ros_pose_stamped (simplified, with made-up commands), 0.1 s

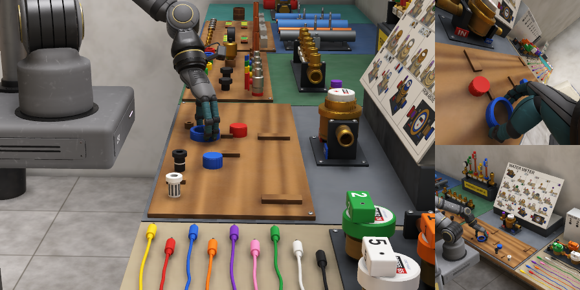R 327 47 845, 0 0 -100, 33 -94 0, 55, tips 13 5 105, 20 73 106, 6 72 105. Base. Camera 389 -1261 1264, -3 95 -32, 100 3 0
pose: {position: {x: 0.3270, y: 0.0473, z: 0.8451}, orientation: {x: -0.986, y: -0.168, z: 0.000, w: 0.000}}
gripper: {position: 0.0549}
thumb: {thumb_x: 0.0128, thumb_y: 0.0047, thumb_z: 0.1046}
index: {index_x: 0.0202, index_y: 0.0726, index_z: 0.1055}
middle: {middle_x: 0.0056, middle_y: 0.0718, middle_z: 0.1051}
base: {forward: 0.0000, left: 0.0000, turn_left: 0.000}

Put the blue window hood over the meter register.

pose: {position: {x: 0.3272, y: 0.0473, z: 0.8448}, orientation: {x: -0.986, y: -0.169, z: 0.000, w: 0.000}}
gripper: {position: 0.0387}
thumb: {thumb_x: 0.0129, thumb_y: 0.0088, thumb_z: 0.1046}
index: {index_x: 0.0203, index_y: 0.0698, index_z: 0.1055}
middle: {middle_x: 0.0057, middle_y: 0.0695, middle_z: 0.1050}
